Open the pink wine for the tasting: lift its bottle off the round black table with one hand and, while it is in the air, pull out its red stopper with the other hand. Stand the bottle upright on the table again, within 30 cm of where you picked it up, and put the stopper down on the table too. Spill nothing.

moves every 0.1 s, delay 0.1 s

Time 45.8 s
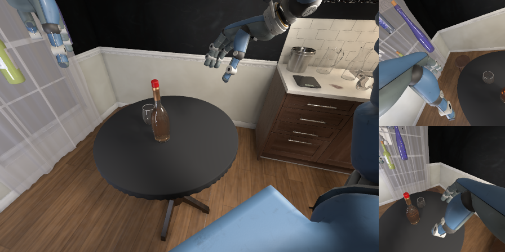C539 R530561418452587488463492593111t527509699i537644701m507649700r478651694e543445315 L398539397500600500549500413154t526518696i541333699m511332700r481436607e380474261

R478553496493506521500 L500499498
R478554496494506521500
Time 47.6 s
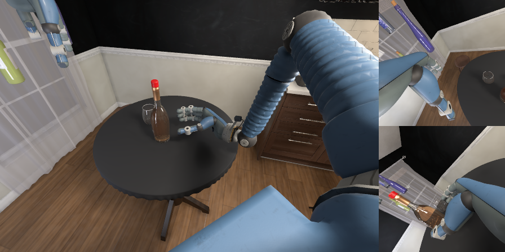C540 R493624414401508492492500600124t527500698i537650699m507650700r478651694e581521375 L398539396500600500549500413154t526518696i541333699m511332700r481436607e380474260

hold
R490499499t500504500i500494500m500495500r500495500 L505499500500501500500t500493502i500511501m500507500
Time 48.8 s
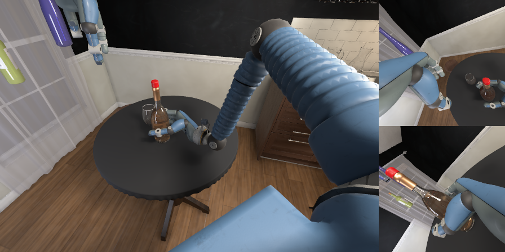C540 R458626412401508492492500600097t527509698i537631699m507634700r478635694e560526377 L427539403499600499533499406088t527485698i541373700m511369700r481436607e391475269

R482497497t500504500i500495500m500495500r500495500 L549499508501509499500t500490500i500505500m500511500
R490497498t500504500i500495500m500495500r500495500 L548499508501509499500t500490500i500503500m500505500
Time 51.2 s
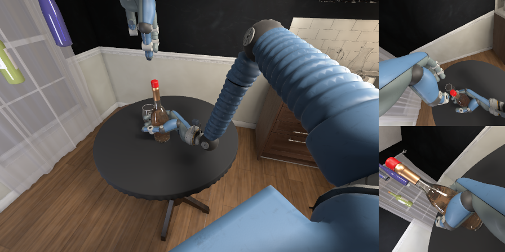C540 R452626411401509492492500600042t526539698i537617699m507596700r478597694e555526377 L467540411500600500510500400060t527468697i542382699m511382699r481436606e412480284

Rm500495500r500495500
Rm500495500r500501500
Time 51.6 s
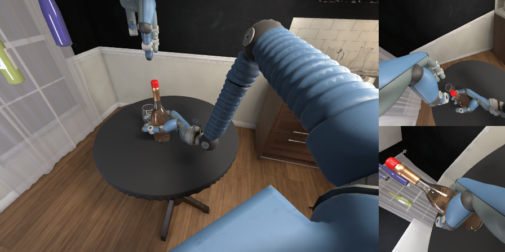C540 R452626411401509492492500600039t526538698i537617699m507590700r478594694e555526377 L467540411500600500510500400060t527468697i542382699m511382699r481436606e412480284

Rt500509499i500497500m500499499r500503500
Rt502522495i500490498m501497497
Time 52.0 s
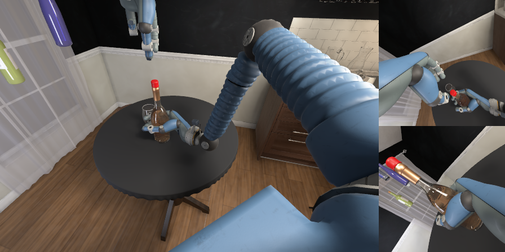C540 R452626411401509492492500600026t527547697i537612698m507586698r478598694e555526377 L467540411500600500510500400060t527468697i542382699m511382699r481436606e412480284

Rt502525493i500489498m500492497r500498499
Rt501522494m500492497r500497499
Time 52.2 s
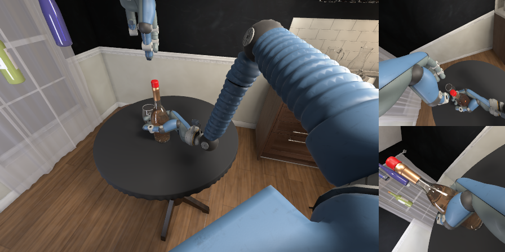C540 R451626411401509492492500600021t528551695i537609698m508586698r478597694e555526377 L467540412500600500510500400060t527468697i542382699m511382699r481436606e412480284

hold
Rt501523494r500499500
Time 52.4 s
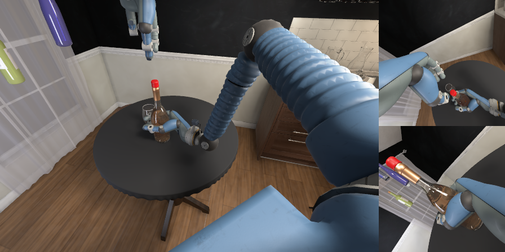C540 R451626411401509492492500600020t527550695i537608697m507585697r478595693e555526377 L467540412500600500510500400060t527468697i542382699m511382699r481436606e412480284

L499498497
L499497496
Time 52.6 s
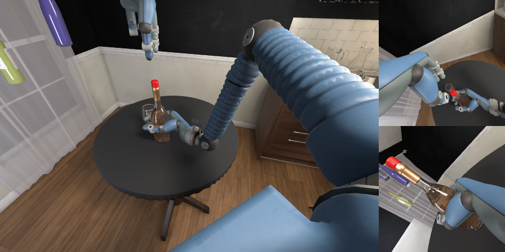C540 R451626411401509492492500600020t527550695i537608697m507584697r478595693e555526377 L467540412500600500510500400060t527468697i542382699m511382699r481436606e412480284

Rm501494498r500501500
L499497496
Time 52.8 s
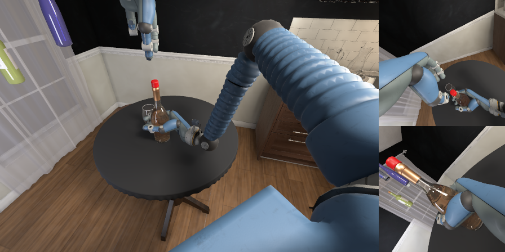C540 R452626411401509492492500600020t527550695i537608697m507584697r478595693e555526377 L467540411500600500510500400060t527468697i542382699m511382699r481436606e412480284

hold
L500498497
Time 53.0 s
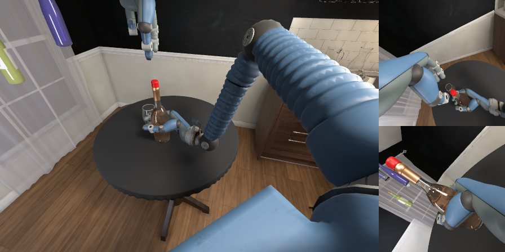C540 R452626411401509492492500600020t527550695i537608697m508585697r478596693e555526377 L467540411500600500510500400060t527468697i542382699m511382699r481436606e412480283

Rr500499500
R500497498
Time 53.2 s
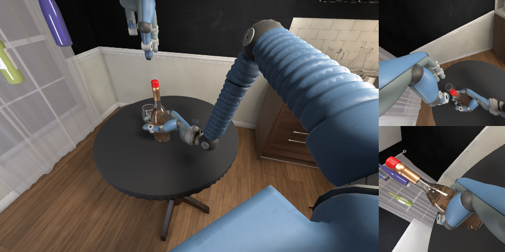C540 R452626411401509492492500600020t527550695i537608697m508585697r478596693e555526377 L467540411500600500510500400060t527468697i542382699m511382699r481436606e411480283

R500492498
R500485498
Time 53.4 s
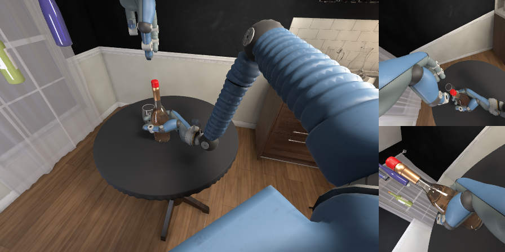C540 R452626411401509492492500600020t527550695i537608697m508585697r478596693e555526377 L467540411500600500510500400060t527468697i542382699m511382699r481436606e412480283

R500474498 L499498497501501500500
R499464498
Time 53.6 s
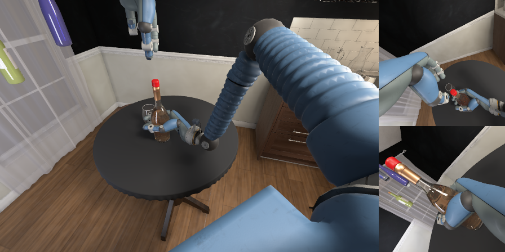C540 R452624411401508492492501600020t526550695i537608697m508585697r478596693e555525376 L467540411500600500510500400060t527468697i542382699m511382699r481436606e412480283

R499457497
R500459497e503465491
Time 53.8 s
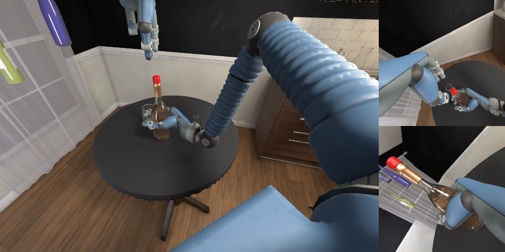C540 R452619410401507492492501600020t525550695i537607697m508585697r478596693e557522376 L467540410500600500509500400060t527468697i542382699m511382699r481436606e411480282

R500467498e501473493 Le510507508
R500478498 L500499498
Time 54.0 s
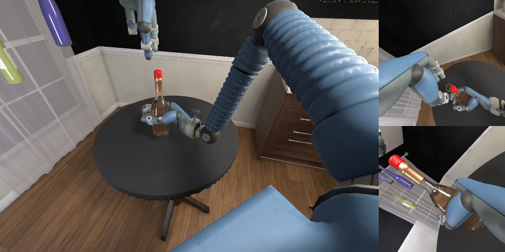C540 R452611410401507493493501600019t525550695i537607697m508585697r478595693e559515375 L467539410500600500509500400060t527468697i542382699m511382699r481436606e410479282

R499486499t505523494i500493499 L500499499
hold
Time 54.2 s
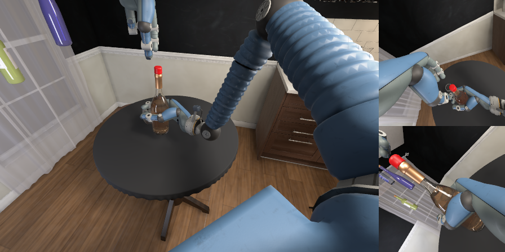C540 R452608411401507492492501600019t525550695i537607697m508585697r478595693e559511374 L467539411500600500509500400060t527468697i542382699m511382699r481436606e411479282

hold
R499496498501500497500m500494498r500501500
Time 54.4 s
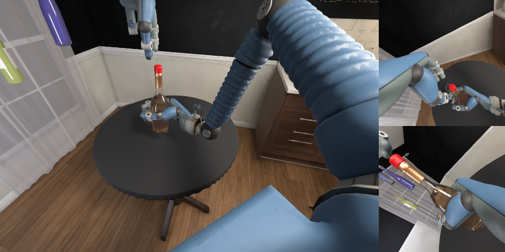C540 R452608411401507492492501600019t526550695i537607697m508585697r478595693e560511373 L467539411500600500509500400060t527468697i542382699m511382699r481436606e411479282

R499496498501500496500
hold
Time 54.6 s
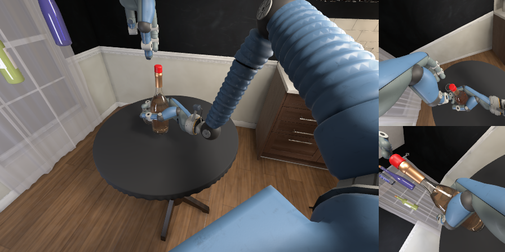C540 R452608411401507492492500600019t526550695i537607697m508585697r478596693e560511373 L467539411500600500509500400060t527468697i542382699m511382699r481436606e411479282

R500496498501500496500
Rr500499500
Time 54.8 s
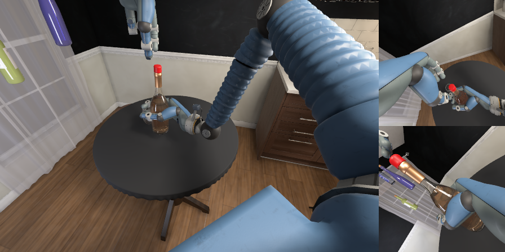C540 R452608411401507492492500600019t526550695i537607697m507585697r478596693e559510373 L467539411500600500509500400060t527468697i542382699m511382699r481436606e411479282

R500496498501500496500
hold
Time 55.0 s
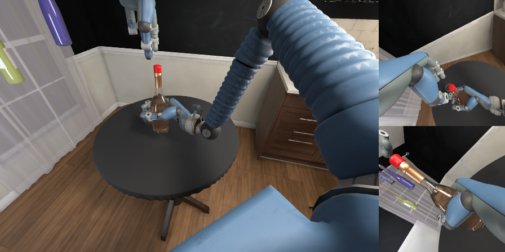C540 R452608410401508492492500600019t526550695i537607697m507585697r478596693e559510373 L467539411500600500509500400060t527468697i542382699m511382699r481436606e411479282

hold
hold
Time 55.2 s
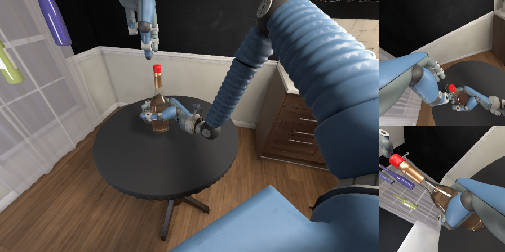C540 R452608410401508492492500600019t526550695i537607697m507585697r478595693e559510373 L467539411500600500509500400060t527468697i542382699m511382699r481436606e411479282

Rt505523494r500501500
R499495497
